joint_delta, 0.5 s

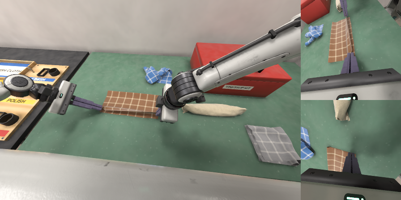R joints 117 13 -129 121 79 -41 19, 383 -8 828, 22 21 -95, -97 1 -22, 2. L joints 95 89 -118 110 129 -48 81, 385 286 827, 18 -67 -72, -97 1 -26, 2. Torso joints 309. Base. Head 6 54. Camera 142 7 1268, 58 6 -81, 10 -99 0

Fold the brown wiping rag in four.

R506499501509494494511528 L503504504502494495504525 B500500500
